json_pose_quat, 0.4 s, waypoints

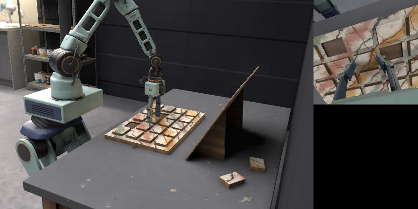R 315 279 41, 1 -1 -100, 0 100 -1, 74. Base. Camera 921 -981 599, -40 85 -33, 90 44 4
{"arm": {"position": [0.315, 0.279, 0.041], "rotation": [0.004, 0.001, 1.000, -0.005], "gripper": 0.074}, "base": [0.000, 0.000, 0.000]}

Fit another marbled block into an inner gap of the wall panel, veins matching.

{"arm": {"position": [0.315, 0.279, 0.036], "gripper": 0.068}}
